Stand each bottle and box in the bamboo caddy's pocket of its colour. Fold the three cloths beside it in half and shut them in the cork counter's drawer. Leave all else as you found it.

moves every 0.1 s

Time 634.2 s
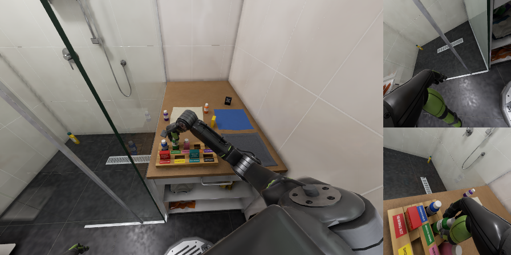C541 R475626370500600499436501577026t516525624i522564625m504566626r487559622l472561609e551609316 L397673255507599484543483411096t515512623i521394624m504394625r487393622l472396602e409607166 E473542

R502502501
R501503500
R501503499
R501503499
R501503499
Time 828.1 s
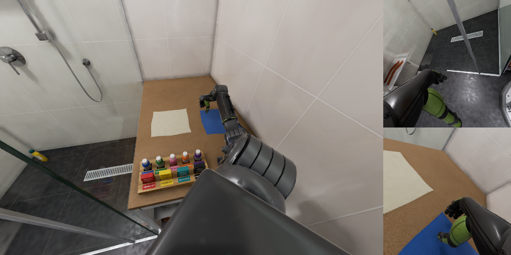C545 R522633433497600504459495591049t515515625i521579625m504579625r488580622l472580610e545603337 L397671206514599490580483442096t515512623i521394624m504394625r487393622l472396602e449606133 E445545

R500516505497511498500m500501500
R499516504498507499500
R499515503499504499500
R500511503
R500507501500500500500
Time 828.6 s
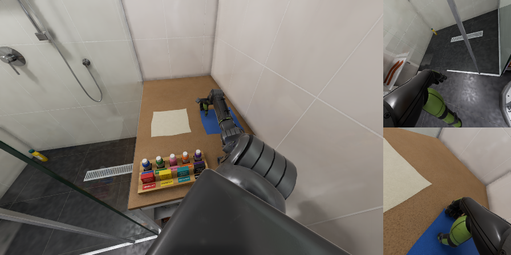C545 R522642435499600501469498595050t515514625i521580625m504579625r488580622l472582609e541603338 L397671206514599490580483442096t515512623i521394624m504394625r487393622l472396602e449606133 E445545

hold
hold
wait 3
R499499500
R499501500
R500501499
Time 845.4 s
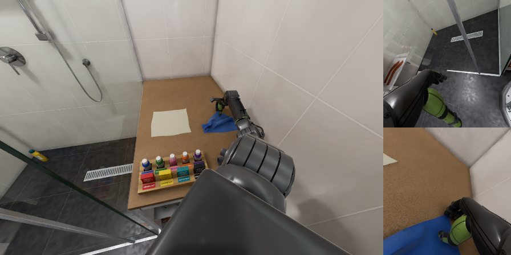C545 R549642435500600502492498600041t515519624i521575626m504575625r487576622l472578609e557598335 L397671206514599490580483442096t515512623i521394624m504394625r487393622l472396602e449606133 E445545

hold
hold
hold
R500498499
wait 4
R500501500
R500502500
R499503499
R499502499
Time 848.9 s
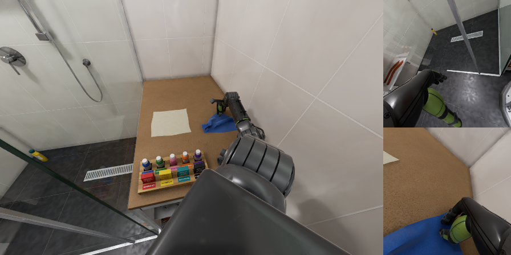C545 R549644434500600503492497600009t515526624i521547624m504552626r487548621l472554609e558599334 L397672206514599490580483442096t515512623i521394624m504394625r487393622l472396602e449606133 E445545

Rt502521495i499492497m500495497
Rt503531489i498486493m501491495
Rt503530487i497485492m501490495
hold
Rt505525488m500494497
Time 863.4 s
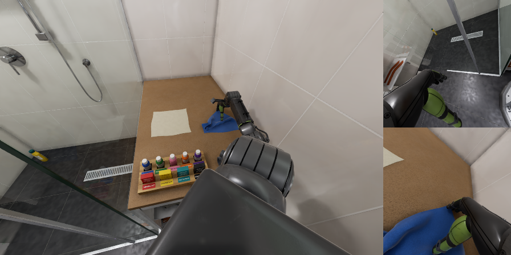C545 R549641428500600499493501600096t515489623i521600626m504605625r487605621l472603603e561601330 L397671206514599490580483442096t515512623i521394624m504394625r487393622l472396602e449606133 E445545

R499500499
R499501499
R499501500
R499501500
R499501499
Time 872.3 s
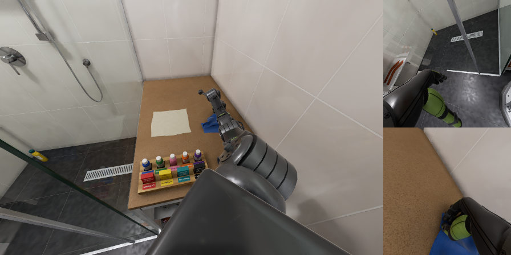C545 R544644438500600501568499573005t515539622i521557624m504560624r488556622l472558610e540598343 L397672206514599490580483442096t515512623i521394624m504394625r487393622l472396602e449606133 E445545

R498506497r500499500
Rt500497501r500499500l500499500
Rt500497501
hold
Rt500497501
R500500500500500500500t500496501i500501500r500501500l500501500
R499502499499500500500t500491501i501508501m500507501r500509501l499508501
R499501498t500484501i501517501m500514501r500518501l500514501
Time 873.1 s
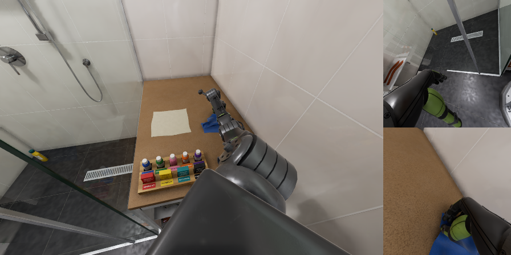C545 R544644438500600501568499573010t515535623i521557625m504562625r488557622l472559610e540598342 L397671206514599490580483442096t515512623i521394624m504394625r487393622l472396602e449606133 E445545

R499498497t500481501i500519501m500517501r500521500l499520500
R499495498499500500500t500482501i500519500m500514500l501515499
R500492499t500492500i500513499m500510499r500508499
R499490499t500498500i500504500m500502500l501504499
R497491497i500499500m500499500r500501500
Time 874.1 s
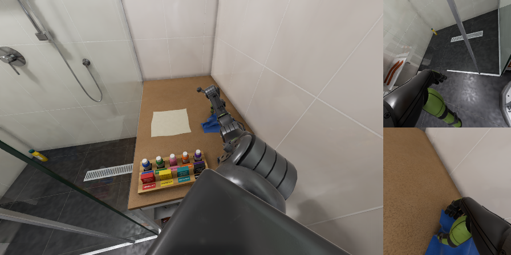C545 R542639434500600499567501574049t515515624i521579625m504578625r487579622l473580609e541599341 L397671206514599490580483442096t515512623i521394624m504394625r487393622l472396602e449606133 E445545

hold
hold
hold
R500501499
R501503499
R502505499
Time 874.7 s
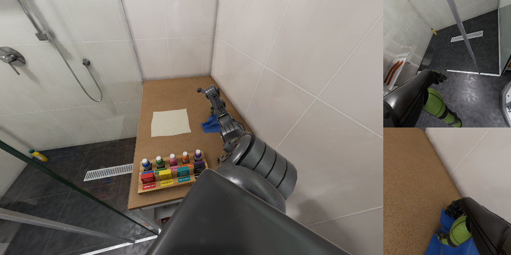C545 R542640434500600499567501574048t515515624i521579625m504578625r487579622l473580609e541599341 L397671206514599490580483442096t515512623i521394624m504394625r487393622l472396602e449606133 E445545

R502506499501501500500
R502505499
R501503499
hold
R500500499
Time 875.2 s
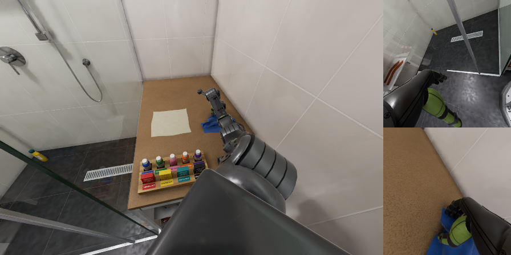C545 R543642434500600500568500573048t515515624i521579625m504578625r487579622l473580609e541600340 L397671206514599490580483442096t515512623i521394624m504394625r487393622l472396602e449606133 E445545

hold
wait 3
R500499499
R500500499
R499501499
R499501499
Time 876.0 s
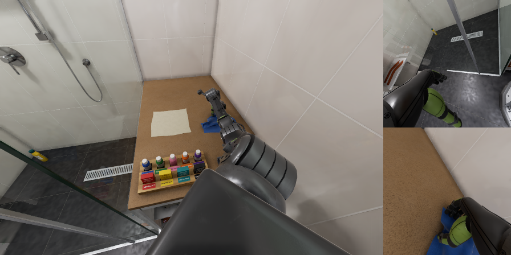C545 R543643434500600500568500573048t515515624i521579625m504578625r487579622l473580609e541600340 L397671206514599490580483442096t515512623i521394624m504394625r487393622l472396602e449606133 E445545

R500501500
R500501500
R500500499
R499500499
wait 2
R500500499t500505500i500495500m500496500r500495500l500495500
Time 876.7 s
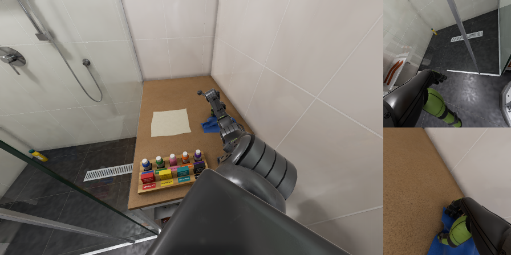C545 R543644434500600500568500573048t515515624i521579625m504578625r487579622l473580609e541600340 L397672206514599490580483442096t515512623i521394624m504394625r487393622l472396602e449606133 E445545

R500501500
Rm500495500r500495500l500495500
R501501500t500505500i500496500m500495500r500495500l500495500
R501501501t500505500i500496500m500496500r500495500l500495500
R502501501i500496500m500496500r500495500l500495500
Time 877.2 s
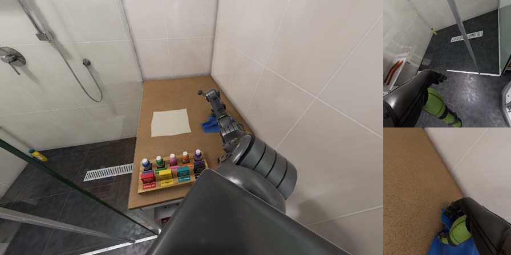C545 R543644435500600499568501573041t515516625i521572625m504571625r487570622l472571609e541600341 L397672206514599490580483442096t515512623i521394624m504394625r487393622l472396602e449606133 E445545

R502501501t500501500i500496500m500496500r500495500l500495500
Ri500496500m500496500r500495500l500495500
R501501501i500496500m500496500r500495500l500495500
R501501501i500495500m500496500r500495500l500495500
R501501501i500495500m500496500r500494500l500495500
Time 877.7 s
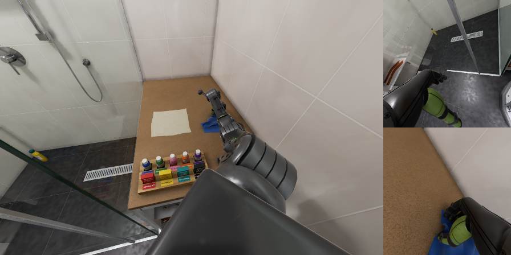C545 R544644435500600500568500573037t515515625i521568626m504565625r487562622l472563609e541599341 L397672206514599490580483442096t515512623i521394624m504394625r487393622l472396602e449606133 E445545

Ri500495500m500496500r500494500l500495500
R501502500i500494500m500496500r500494500l500495500
R501502500i500494500m500495501r500494500l500495500
Ri500493499m500495500r500494500l500495500
R500502500i500492499m500495500r500494500l501494500
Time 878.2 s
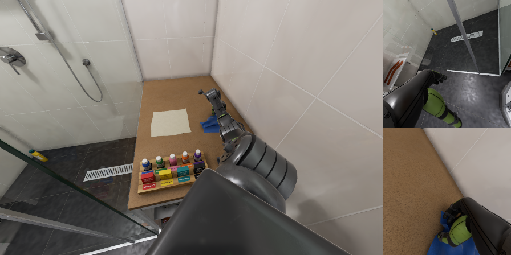C545 R545644436500600500568500573029t515517625i521563626m504558626r487552622l472555609e541599342 L397672206514599490580483442096t515512623i521394624m504394625r487393622l472396602e449606133 E445545

R500502500i500497499m500494500r500494500l501494500
Rm500495500l500494500
Rm500494500
Rm500494500
Rt501513498i500496499m500497498r500503499l501504500
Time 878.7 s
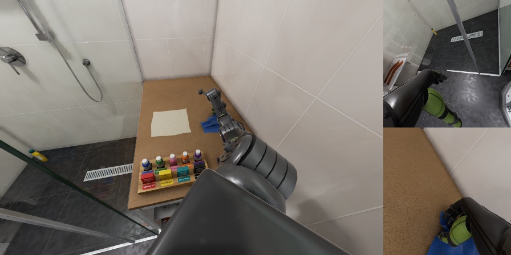C545 R545644436500600500568500573024t515518625i521561625m504552626r487547622l472549609e540598342 L397671206514599490580483442096t515512623i521394624m504394625r487393622l472396602e449606133 E445545

Rt502526495i499489497m500495497l501504500
Rt503536489i499484494m501492495r500502500l500502500
R500500499t503532488i499484494m501491496r500499500l500499500
Ri499486495m501492497r500497500l500497500
R500497500t502523490m500491496
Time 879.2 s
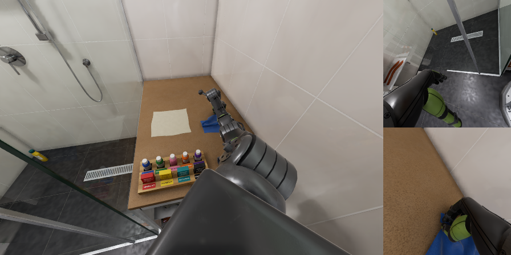C545 R545644436500600500568500573000t516538621i519553624m505547624r487548621l472550609e540598342 L397671206514599490580483442096t515512623i521394624m504394625r487393622l472396602e449606133 E445545

R499493500t502524490i500484494m500490496
R500488498501500500500t503525489i501483493
R503485496502501500500i498482492
R505484493503501501500t502519491i497483493
R506484491505501502500
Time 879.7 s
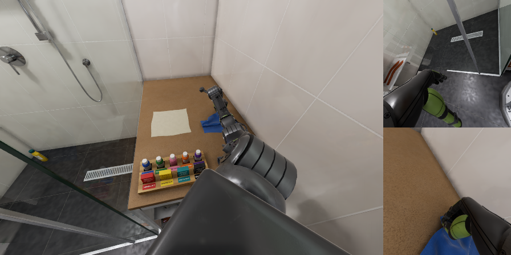C545 R546638434499600503569498573000t516545620i520552625m504544624r487547621l473549609e543599340 L397671206514599490580483442096t515512623i521394624m504394625r487393622l472396602e449606133 E445545

R508486489506501502500t502520490
R509487488506501502500i500480491
R507488490506501501500
R505491493504501501500
R503494495502501501500t503521490
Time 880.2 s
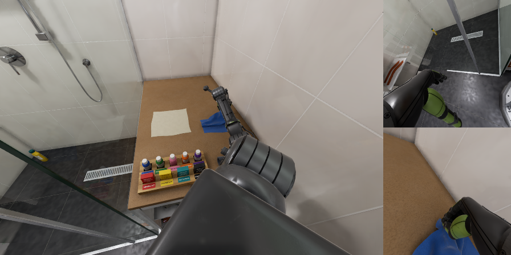C545 R550632430496599513570493571000t516545620i521551626m503545624r487547621l473549609e550605333 L397671206514599490580483442096t515512623i521394624m504394625r487393622l472396602e449606133 E445545

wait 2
Rt503521489
Ri498480491
R501497498501501500500
R505494495502502501500
R509492491504504501500
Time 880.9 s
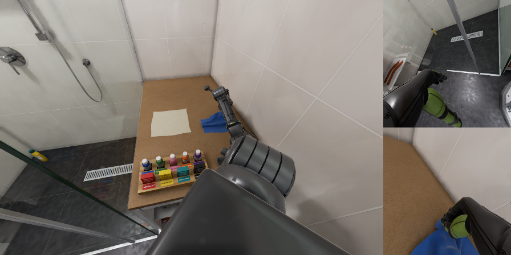C545 R550631429496599514571493570000t516546621i522551626m503545625r487547621l473549609e551606331 L397671206514599490580483442096t515512623i521394624m504394625r487393622l472396602e449606133 E445545

R513489488505506502500
R515488485506506503500
R515489483507506503500
R515493482508506503500
R514497480509506504500
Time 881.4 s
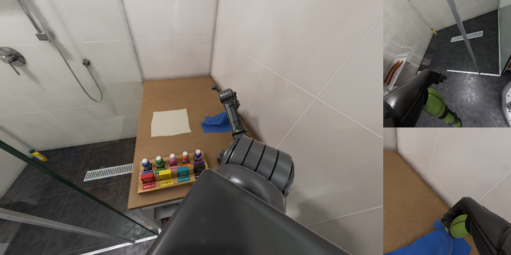C545 R559626421493596528579488560000t516546621i522551626m503545625r487547621l473549609e554612322 L397671206514599490580483442096t515512623i521394624m504394625r487393622l472396602e449606133 E445545

R513500479509505505500e506516471
R512502478510505505500e505515469
R512503478510504504500
R511506479510504504500
R509509480510504504500
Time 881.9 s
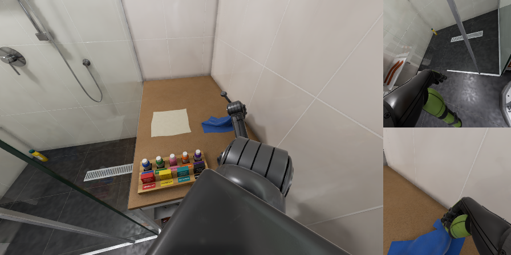C545 R565628410489588546585485550000t516546621i522551626m503545625r487547621l473549609e555620305 L397672206514599490580483442096t515512623i521394624m504394625r487393622l472396602e449606133 E445545

R507512480510503504500
R507514480509502504500
R507515480509502505500
R506513482509502504500
R504510487507502503500
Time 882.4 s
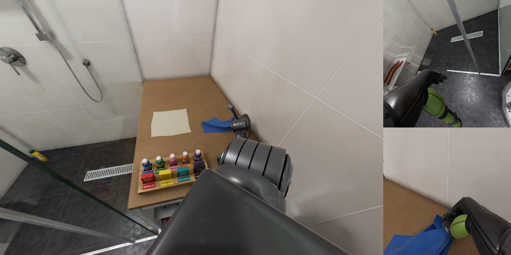C545 R569635400485577562589484543000t516546621i522551626m503545625r487547621l473549609e551626287 L397672206514599490580483442096t515512623i521394624m504394625r487393622l472396602e449606133 E445545

R502506492504501502500
hold
R499500500
hold
hold
hold
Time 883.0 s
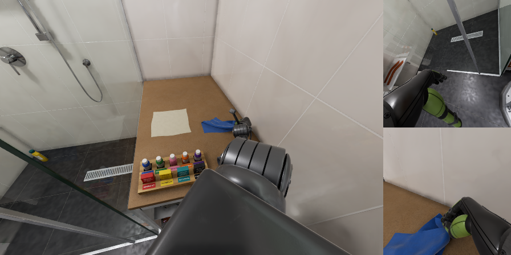C545 R570637398484575565590484541000t516546621i522551626m503545625r487547621l473549609e550627283 L397672206514599490580483442096t515512623i521394624m504394625r487393622l472396602e449606133 E445545

hold
R499500502
hold
R499500501
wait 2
R498495505498500499500
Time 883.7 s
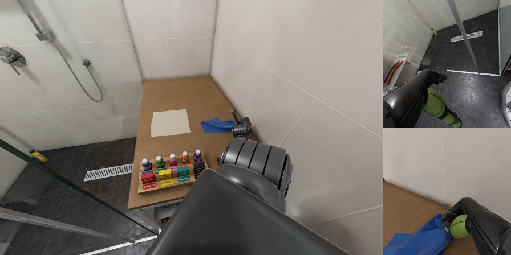C545 R570637399484575564590484541000t516546621i522551626m503545625r487547621l473549609e550627284 L397672206514599490580483442096t515512623i521394624m504394625r487393622l472396602e449606133 E445545

R496490510495500499500
R495485516492500498500e508494529
R494482520490500497500e509491537
R494481522490501497500e507488540
R494482522490500497500
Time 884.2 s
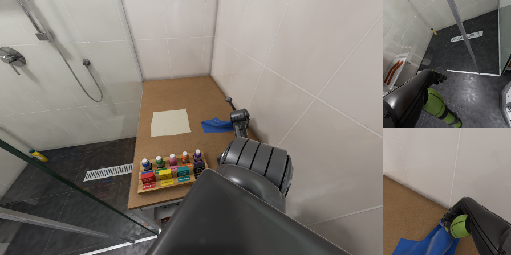C545 R568629407487584553589487543000t516546621i522551626m503545625r487547621l473549609e553623300 L397671206514599490580483442096t515512623i521394624m504394625r487393622l472396602e449606133 E445545

R494485523489500497500
R494489524489500497500
R494492526489500497500
R493495528489500497500
R493497528489500497500
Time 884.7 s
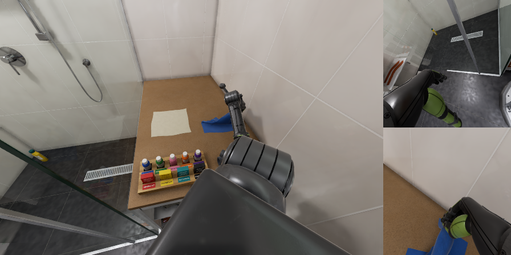C545 R565625420491594534589492546000t516546621i522551626m503545625r487547621l473549609e553613322 L397671206514599490580483442096t515512623i521394624m504394625r487393622l472396602e449606133 E445545

R493497528488500496500
R493497528489500496500
R494497527489500497500
R495501523490500497500
R498506518491500497500
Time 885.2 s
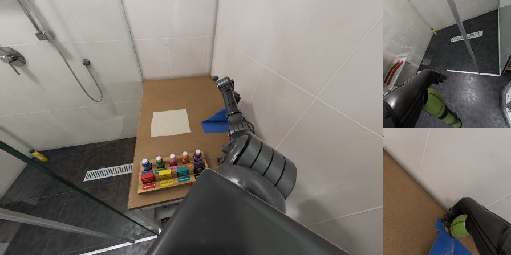C545 R563625434497599513588496547000t516546621i522551626m503545625r487547621l473549609e548596341 L397671206514599490580483442096t515512623i521394624m504394625r487393622l472396602e449606133 E445545

R500513509493500498500
R501516501496500499500
R499519493
R497518486
R496517481
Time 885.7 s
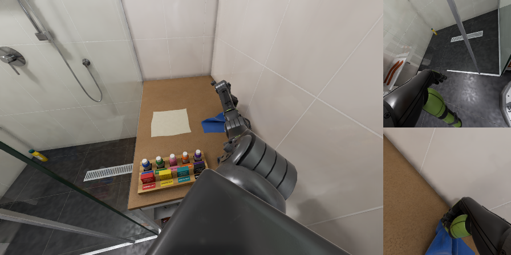C545 R562634434499600505588498547000t516546621i522551626m503545624r487547621l473549609e545595342 L397671206514599490580483442096t515512623i521394624m504394625r487393622l472396602e449606133 E445545

R495515479
R495511483
R497507488
R498503494e505503496
hold
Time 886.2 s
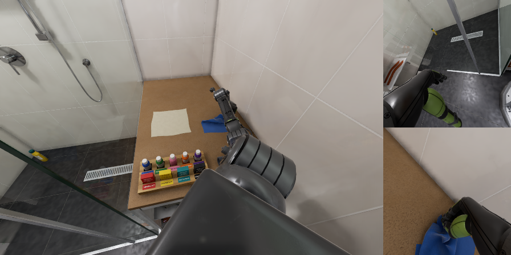C545 R561640426499600506588498547000t516546621i522551626m503545624r487547621l473549609e548603336 L397671206514599490580483442096t515512623i521394624m504394625r487393622l472396602e449606133 E445545

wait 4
R500498498
hold
hold
hold
Rt502518491i497483492m501495496r500502501l499502500
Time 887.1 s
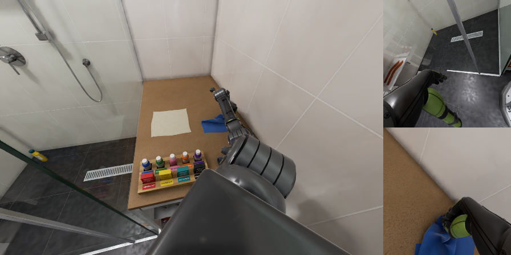C545 R561640426499600505588498547000t516546621i522551626m503545624r487547621l473549609e548602336 L397671206514599490580483442096t515512623i521394624m504394625r487393622l472396602e449606133 E445545

Rt500504497i499496497m500506499r500509501l499506500
Rt499487503i499510500m500515501r500515501l499515501
Rt499480504i500513500m500517502r499516500l500517500
Rt499479504m501515501r500510499l501511500
Rt500490502i499508500m501510501r500506499l501507499
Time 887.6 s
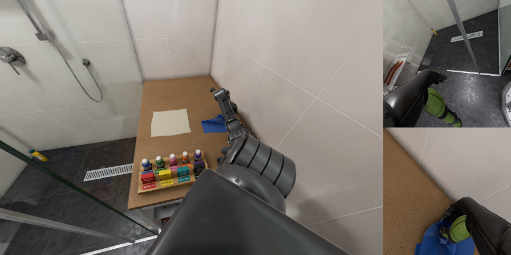C545 R561640426499600505588498547022t515527624i522564626m504564625r487565621l472567610e548602336 L397671206514599490580483442096t515512623i521394624m504394625r487393622l472396602e449606133 E445545

Rt500498500m501505500
Rt500501500
hold
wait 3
R499491499
R499483499
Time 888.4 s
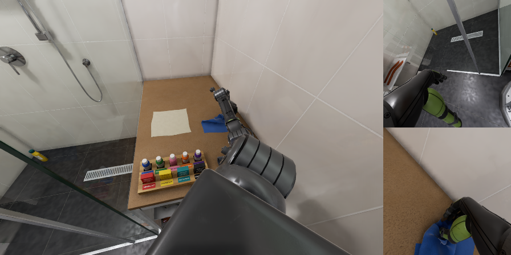C545 R560638426499600505588498547025t515527624i521567626m504567625r487567621l472570609e549602336 L397671206514599490580483442096t515512623i521394624m504394625r487393622l472396602e449606133 E445545

R500478499500498500500
R500478498499495500500
R500484497499491499500
R499491496499487498500
R499495496499485499500
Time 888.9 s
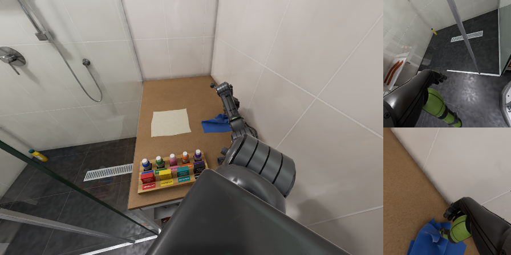C545 R561630425500600504581498558025t515527624i521567626m504567625r487567621l472570609e552601335 L397671206514599490580483442096t515512623i521394624m504394625r487393622l472396602e449606133 E445545

R500496496498484499500
R500496497498484498500
R500495497499484498500
R499495496499485499500
R499495496498485499500
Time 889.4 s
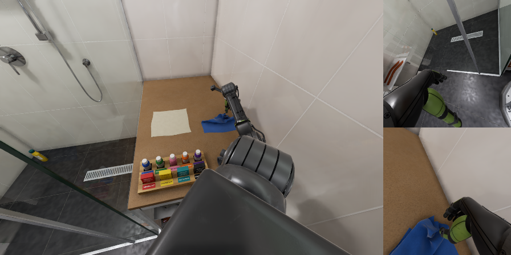C545 R561628423502600501560498580025t515527624i521567626m504567625r487567621l472570609e558602330 L397671206514599490580483442096t515512623i521394624m504394625r487393622l472396602e449606133 E445545

R500495496498484499500
R500495496499484499500
R499496496499485498500
R499496496498486498500
R499496497499488499500
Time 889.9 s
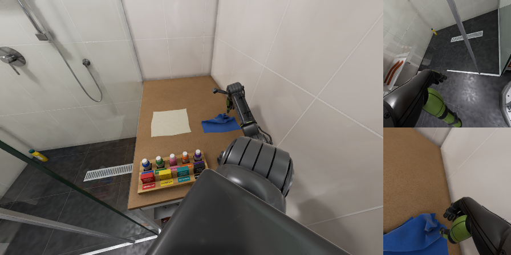C545 R561626422505600499535499594025t515527624i521567626m504567625r487567621l472570609e563602327 L397671206514599490580483442096t515512623i521394624m504394625r487393622l472396602e449606133 E445545

R499497498499492500500
R500498499499496500500
hold
hold
hold
